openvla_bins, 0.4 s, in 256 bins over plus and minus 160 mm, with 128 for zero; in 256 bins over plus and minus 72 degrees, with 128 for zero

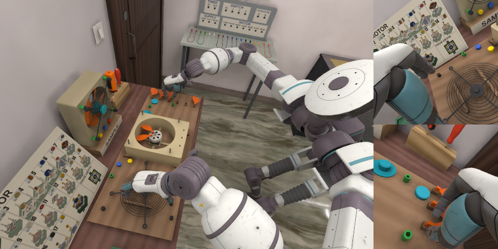R -107 -181 1245, -17 65 74, -95 -30 4, 8, tips 21 38 153, 23 78 155, 9 54 93. L -127 239 683, -11 66 74, 98 21 -3, 119, tips 22 14 152, 30 -130 154, 6 -130 154. Base. Camera 1697, 11 -66 -74

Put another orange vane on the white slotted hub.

128 133 133 128 129 128 17 128 128 128 128 128 128 128 128 128 128 128 128 128 128 128 255 128 128 128 128 128 128 128 128 128 128 128 128
